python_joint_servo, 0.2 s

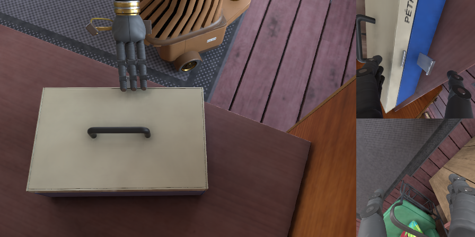R joints 23 0 66 0 -89 -90, 578 -237 139, 0 0 -100, 0 100 0, 126, tips 0 -75 145, 23 74 147, 0 74 147, -23 74 147. L joints -20 26 88 -23 -59 100, 358 568 99, 26 66 -71, -10 -71 -70, 126, tips 0 76 145, 23 -74 147, 0 -74 147, -23 -74 147. Torso joints 912. Camera 403 936 750, -16 -31 -94, -92 39 2
right.servo_j([0.397, 0.000, 1.152, -0.001, -1.549, -1.571])
right.gripper.move(0.126)
right.move_thumb(0.000, -0.075, 0.145)
right.move_index(0.023, 0.074, 0.147)
right.move_middle(0.000, 0.074, 0.147)
right.move_ring(-0.023, 0.074, 0.147)
left.servo_j([-0.346, 0.457, 1.534, -0.403, -1.032, 1.749])
left.gripper.move(0.126)
left.move_thumb(0.000, 0.076, 0.145)
left.move_index(0.023, -0.074, 0.147)
left.move_middle(0.000, -0.074, 0.147)
left.move_ring(-0.023, -0.074, 0.147)
torso.move(0.912)

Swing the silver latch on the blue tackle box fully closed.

right.servo_j([0.398, -0.001, 1.150, -0.001, -1.549, -1.570])
left.servo_j([-0.329, 0.473, 1.506, -0.385, -1.017, 1.745])
